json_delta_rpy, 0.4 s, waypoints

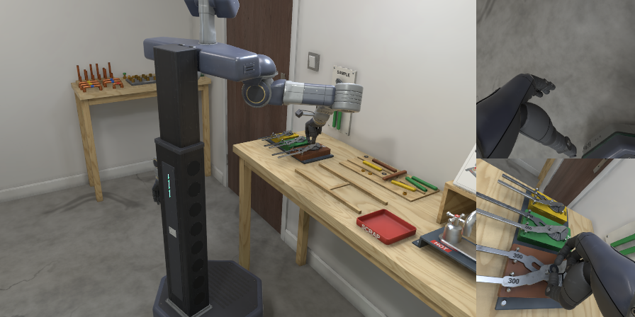R 467 -165 915, 0 0 -100, 58 82 0, 6, tips 18 31 106, 18 61 109, 6 45 64, -10 42 57, -22 42 52. L 108 468 496, -9 -47 -88, -15 -87 48, 96, tips 15 12 123, 21 -106 124, 4 -106 125, -13 -107 122, -28 -104 102. Base. Camera -947 -1185 1612, 63 66 -41, 72 -69 0

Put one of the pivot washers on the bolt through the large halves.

{"right": {"position": {"x": -0.7, "y": 0.9, "z": -4.6}, "rotation": {"roll": 0.1, "pitch": 0.0, "yaw": 0.0}, "grip": 0.00, "thumb": {"thumb_x": -1.0, "thumb_y": 2.0, "thumb_z": -1.0}, "index": {"index_x": 0.9, "index_y": -5.3, "index_z": -2.4}, "middle": {"middle_x": 0.0, "middle_y": 0.0, "middle_z": -0.1}, "ring": {"ring_x": 0.0, "ring_y": 1.0, "ring_z": 0.0}, "little": {"little_x": 0.3, "little_y": 0.0, "little_z": -0.1}}, "left": {"position": {"x": -0.1, "y": -0.4, "z": 0.2}}, "base": {"forward": -0.3, "left": -0.2, "turn_left": 0.0}}
